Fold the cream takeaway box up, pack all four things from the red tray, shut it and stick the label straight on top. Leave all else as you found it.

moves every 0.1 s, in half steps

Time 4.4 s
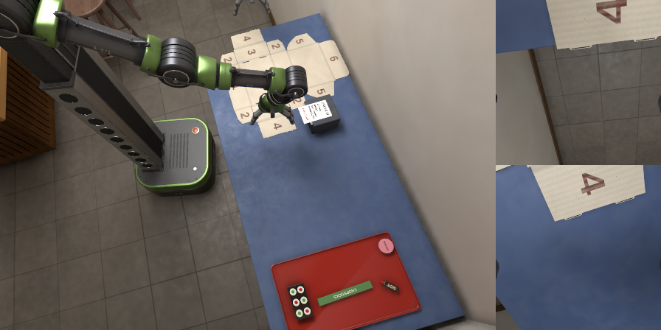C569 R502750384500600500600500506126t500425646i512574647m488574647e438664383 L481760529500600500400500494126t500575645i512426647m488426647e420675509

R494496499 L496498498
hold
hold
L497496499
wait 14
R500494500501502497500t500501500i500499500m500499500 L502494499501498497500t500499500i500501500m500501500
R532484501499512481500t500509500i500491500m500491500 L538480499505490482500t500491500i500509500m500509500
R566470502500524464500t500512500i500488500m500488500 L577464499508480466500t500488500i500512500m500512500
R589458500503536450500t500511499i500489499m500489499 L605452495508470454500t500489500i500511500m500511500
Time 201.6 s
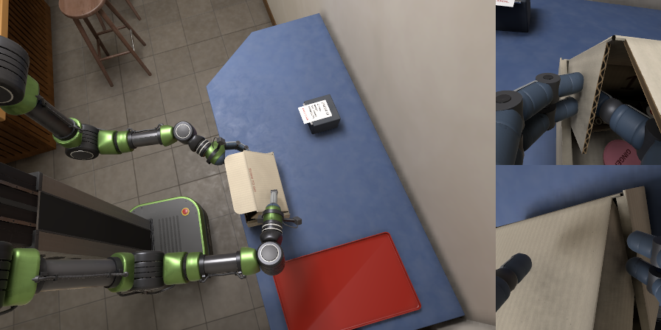C569 R504754304508585552503552415076t500453645i512546646m488546646e414711250 L479754351593537505510491401000t500511643i512497643m488494644e341721353

R493534507498498497500 Lt500499500i500501500m500501500
R496526501 L494500499t500501500i500499500m500499500
R497524502m500503501 L493498497t500502500i500498500m500497500
Rm500505502 L477492498t500504500i500497500m500496500
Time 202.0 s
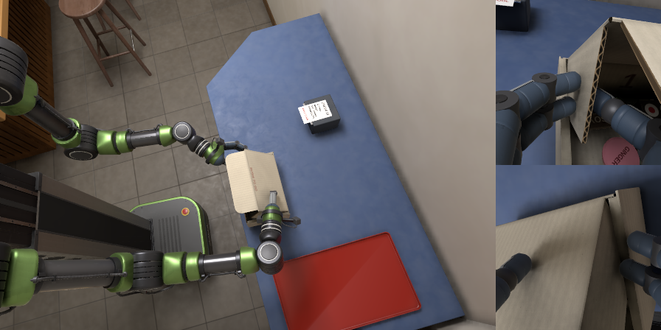C569 R504757303509586551504550414073t500453645i512546646m488540644e414710251 L478754350593538505509491401003t500513643i512493645m488491645e341721353

Rm500508503 L451480499t500508500i500490500m500490500
Rm500510503 L426470508498504504500t500507501i500487501m500489501
Rm500512504 L414462526493512514500t500505501
Rm500513504 L415456528491518526500t500503501m500495501
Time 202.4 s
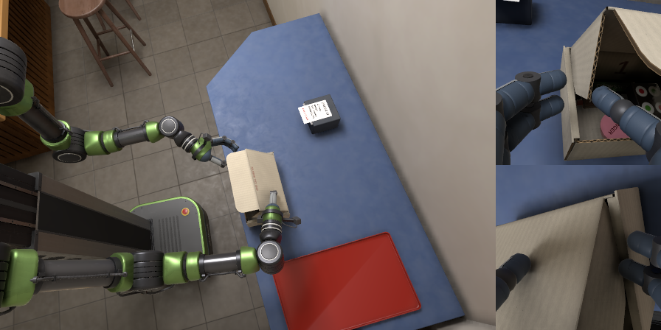C569 R504756304508586550503550414073t500452645i512546646m488540645e414710251 L466749352591542501506489401022t500520644i512481645m488481646e331720350

Rm500514504 L423450508487518535500t500502501i500497501
Rm500516503 L436446473488514539500
Rm500517503 L451446434490506538500i500499501
R494520506502498496500m500518502 L475454406493502533500
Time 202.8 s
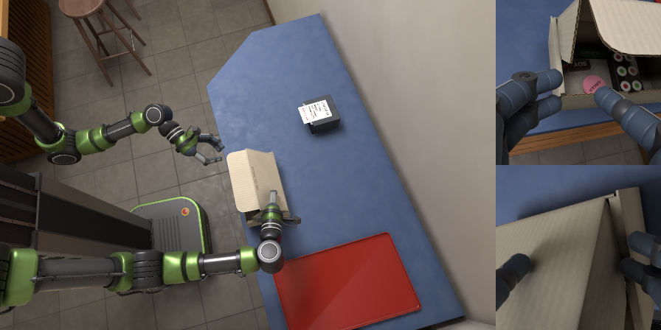C569 R504756304508586550503550413073t500453645i512546646m488541646e415710251 L454740346579561491502483401025t500522645i512479646m488480646e327719348

R493522507497498492500t500501501m500519502 L508468389496500529500
R491524511494496487500m500520501 L533480384497498524500
R491524511493494486500m500521500 L549488383496498519500
R491526511492494484500m500522500 L554492382496498519500
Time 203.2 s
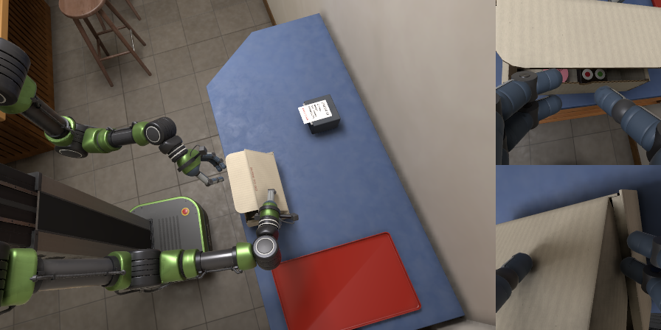C569 R503756304513588545508544411073t500454646i512546646m488542647e412711251 L459737326569571491505482402025t500522645i512479647m488480646e334721354

R489526509492494484500m500522500 L554494382496500519500
R487530509489494483500m500521499 L548492398496500515500
R486530507489494483500 L530496437
R486530507490494485500t500500499
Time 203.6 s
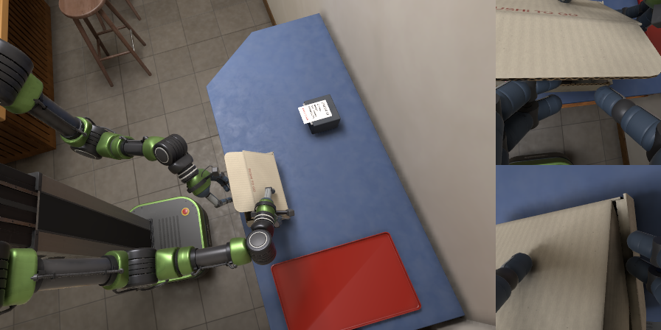C569 R503756305522589539513537408076t500453646i512546646m488547647e409713252 L466736310563577490508481402025t500522645i512479647m488480646e349722354

L502500496498502501500
L501500502
hold
Rt500498501 Li500501500
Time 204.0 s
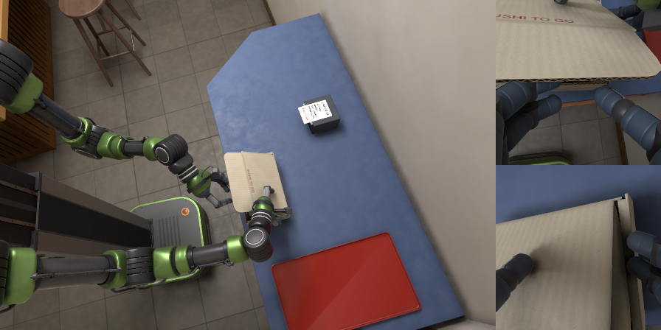C569 R502756306524589538514535407075t500454645i512546646m488548647e407714252 L466736310563577489507480402025t500522645i512479647m488480646e350722354

Rm500516499
Rm500516498 L492502498
Rm500515498 L467504493
L450494490
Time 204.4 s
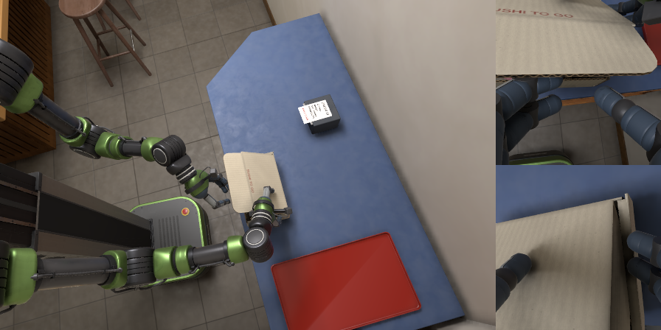C569 R502757306524589538515535408077t500453645i512546646m488547646e407714252 L463736309563577489507481402025t500522645i512479647m488480646e348722354

Rt500499500 L450468490
Rm500515500 L469442494
L503422501
L519426504
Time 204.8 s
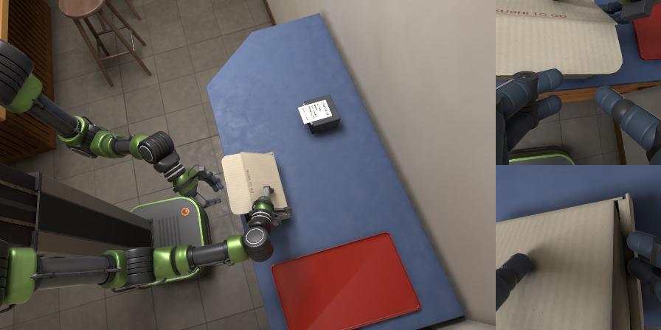C569 R502757306524590537516534407077t500452645i512546646m488547646e407714253 L458726308563577489507480402025t500522645i512479647m488480646e345722355

Rm500514501 L522452504
L511480502
Rm500514501
Rt500501501
Rm500514501
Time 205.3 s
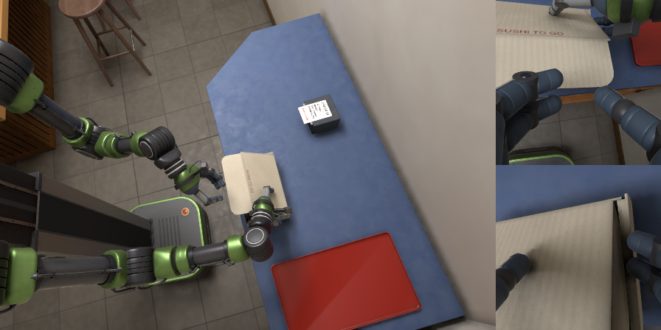C569 R502757306524590537516534407077t500452646i512546646m488547646e407714253 L460722309563577489507481402025t500522645i512479647m488480646e350722353

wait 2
Rt500501500 L503502501
Rt500499500m500509501
Rt500503500i500497501m500499501
Rt500507499i500494500m500494500 L503500501
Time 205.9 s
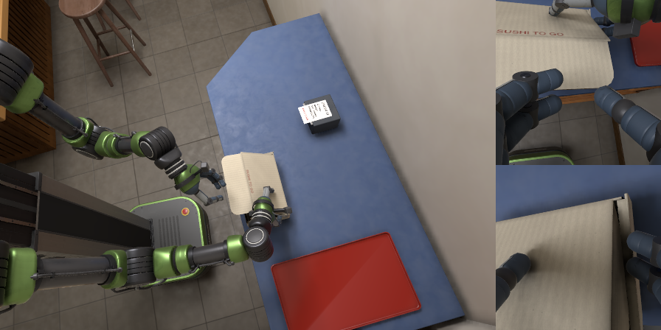C569 R502757305524590537516534407077t500452646i512546646m488546646e407714253 L461722309563577489507481402025t500522645i512479647m488480646e351722353

Rt500509499i500493500m500493500
Rt500508500i500497500m500496501
Ri500496500m500495501
Rt500504500i500499500m500497502 L507508503499500506500
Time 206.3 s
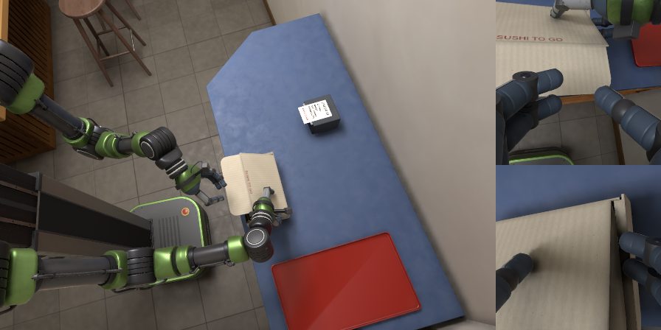C569 R502757305524590537516534407070t500454645i512540646m488543645e407714253 L461722309563577489507481402025t500522645i512479647m488480646e351722353

Rt500503500 L530530509497498517500
Rt500502500i500501500m500498502 L549552513495498525500
Ri500502500 L548568514496500522500
L531574511498500511500
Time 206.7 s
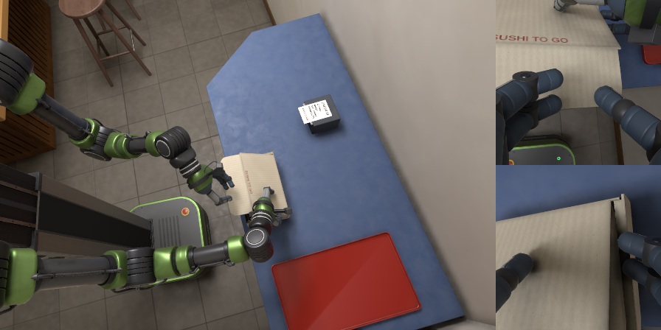C569 R502757305524590537516534407070t500454645i512540646m488543645e407714253 L468730310554583488510479403025t500522645i512479647m488480646e359721352

Rt500502500m500499502 L509574506502500492500
Rt500502500 L496568501505500475500
L493562500507500464500
L498558501509500460500m500499501
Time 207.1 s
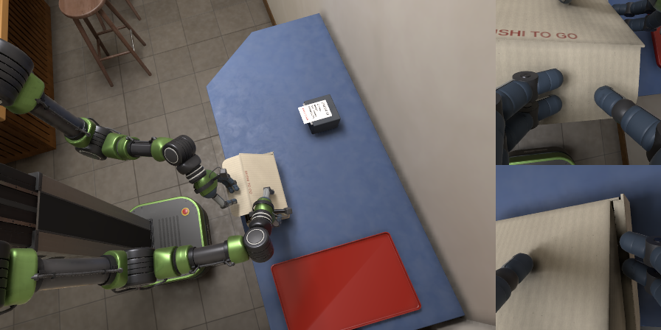C569 R502757305524590537516533407070t500454645i512541646m488543645e407714253 L469742310562578489508481402025t500522645i512479647m488480646e351722353

L505554504510500457500
L511550505510500457500
Rt500498500i500505500m500504502 L516542506509500456500m500498501
Rm500505502 L521534506509500456500i500499500
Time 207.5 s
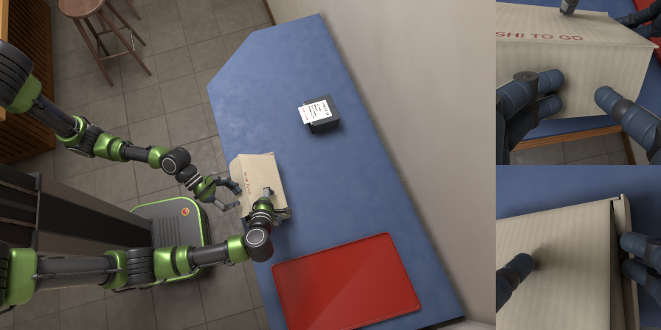C569 R502757305524590536517533407070t500455645i512542646m488542645e407714253 L471750311580560494503485401024t500522645i512481646m488480647e343722355

L521526506508500466500
Ri500502500m500506502
Rt500499500 Li500496502
Rm500506503 Li500494503m500498500
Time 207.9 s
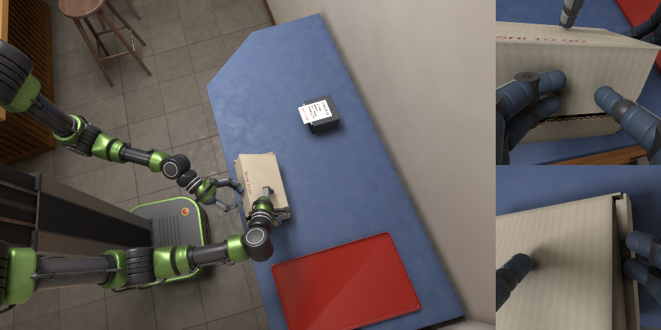C569 R502757305524590537517533407074t500453645i512545646m488544645e407714253 L473752312588547496502489401024t500522645i512482645m488479647e341721356

hold
R501502502500500500500m500507503 L501500502500500500500i500493503m500498500
Rm500508502 Li500493503m500500499
L503502501i500492504m500501500
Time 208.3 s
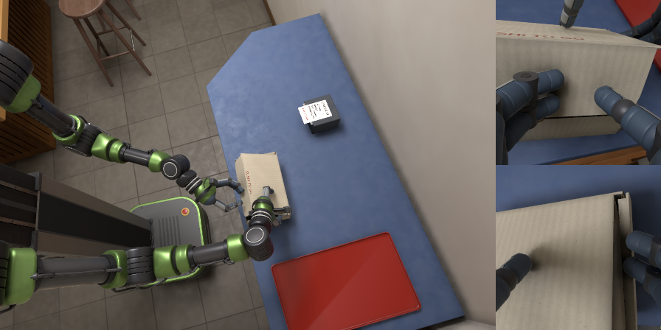C569 R502757306525590535517532407075t500453645i512545647m488545647e407714253 L472752312589546497502489401026t500522645i512479646m488479646e340721356

Rm500507501
R496506498
Rm500507500 Li500497501
R496510498504500502500 L503500498499502498500
